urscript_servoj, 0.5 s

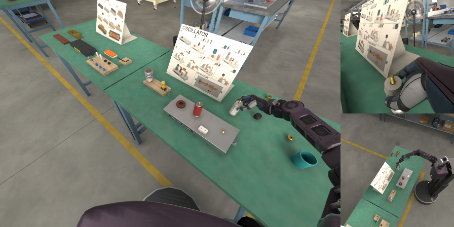R joints 55 54 -68 66 129 -37 -7, 592 -246 908, 0 74 -67, 100 0 0, 21, tips 13 16 104, 13 62 105, 5 36 62, -9 34 55, -18 33 50. Torso joints 686. Base. Head 11 54. Camera 123 11 1398, 58 11 -81, 19 -98 0
servoj([0.9620, 0.9466, -1.1785, 1.1486, 2.2452, -0.6455, -0.1264])
rq_move(190)
set_thumb([0.013, 0.016, 0.104])
set_index([0.013, 0.062, 0.105])
set_middle([0.005, 0.036, 0.062])
set_ring([-0.009, 0.034, 0.055])
set_little([-0.018, 0.033, 0.050])
set_torso([0.686])
set_base([0.000, 0.000, 0.0000])
set_head([0.1898, 0.9371])

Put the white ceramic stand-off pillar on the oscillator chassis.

servoj([0.9931, 0.9789, -1.1947, 1.2052, 2.2170, -0.6403, -0.0628])
rq_move(239)
set_thumb([0.014, 0.034, 0.100])
set_index([0.015, 0.044, 0.100])
set_middle([0.005, 0.036, 0.056])
set_ring([-0.008, 0.034, 0.051])
set_little([-0.017, 0.033, 0.046])
set_base([0.000, 0.000, 0.0002])
